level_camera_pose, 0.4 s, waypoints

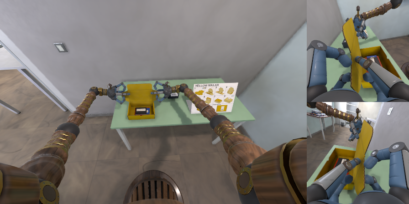R -8 661 688, -98 21 -1, 11 54 83, 15, tips 0 0 179, 34 0 132, 0 34 132, -34 0 132. L -231 662 675, 97 21 10, 20 -54 -82, 14, tips 0 0 178, 34 0 132, 0 -34 132, -34 0 132. Base. Camera 865, 0 75 66, 100 0 0
R498665422402521499511554583015t500500500i500500500m500500500r500500500 L442665419597521510520446418014t500500500i500500500m500500500r500500500 B500500500

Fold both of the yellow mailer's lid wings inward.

R497665422402521500511554583015 L443665419597521511521446419013
